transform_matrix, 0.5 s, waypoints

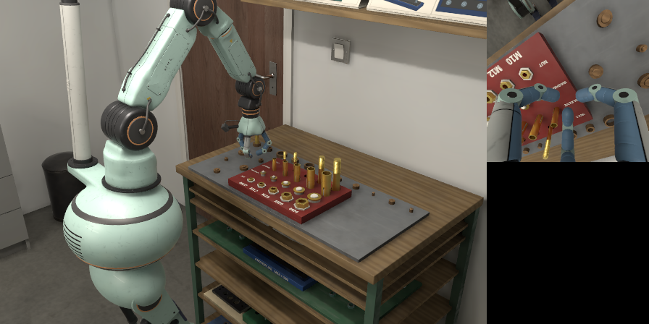R 440 8 913, 0 0 -100, 86 51 0, 28, tips 0 -22 132, 19 11 132, -19 11 132. Base. Camera -628 -1214 1681, 58 69 -44, 76 -65 -3
matrix: -0.506 0.863 0.004 0.440 0.863 0.506 -0.001 0.008 -0.003 0.003 -1.000 0.913; gripper: 0.028; thumb: 0.000 -0.022 0.132; index: 0.019 0.011 0.132; middle: -0.019 0.011 0.132
base: 0.000 0.000 0.000

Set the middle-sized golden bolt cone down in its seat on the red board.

matrix: -0.506 0.863 0.007 0.574 0.863 0.506 0.004 0.139 0.000 0.008 -1.000 0.943
